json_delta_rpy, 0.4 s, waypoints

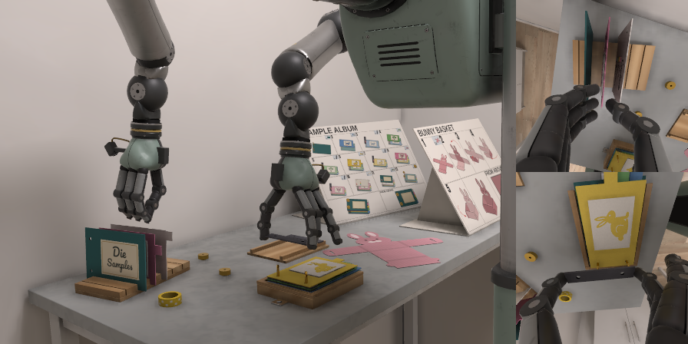R 336 10 108, -1 20 -98, -100 5 2, 99, tips 0 -61 145, 23 92 137, 0 55 149, -23 70 147. L 590 146 153, 8 7 -99, 16 -99 -5, 10, tips 0 15 145, 23 -12 146, 0 -13 146, -23 -13 146. Base. Camera -289 830 376, 64 -76 -14, -77 -64 -4

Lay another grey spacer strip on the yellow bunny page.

{"right": {"position": {"x": -23.3, "y": 32.2, "z": -23.4}, "rotation": {"roll": -0.1, "pitch": 0.1, "yaw": 0.1}, "grip": 0.67, "thumb": {"thumb_x": 0.0, "thumb_y": 1.8, "thumb_z": 0.6}, "index": {"index_x": 0.0, "index_y": -0.2, "index_z": 0.1}, "middle": {"middle_x": 0.0, "middle_y": -4.9, "middle_z": 0.9}, "ring": {"ring_x": 0.0, "ring_y": -0.1, "ring_z": 0.1}}, "left": {"position": {"x": -1.1, "y": 0.6, "z": -11.1}, "rotation": {"roll": 2.3, "pitch": 4.8, "yaw": 0.8}, "grip": 0.07, "thumb": {"thumb_x": 0.0, "thumb_y": -0.1, "thumb_z": 0.1}, "index": {"index_x": 0.0, "index_y": 0.6, "index_z": -0.7}, "middle": {"middle_x": 0.0, "middle_y": 0.8, "middle_z": -0.1}, "ring": {"ring_x": 0.0, "ring_y": -0.1, "ring_z": 0.0}}}
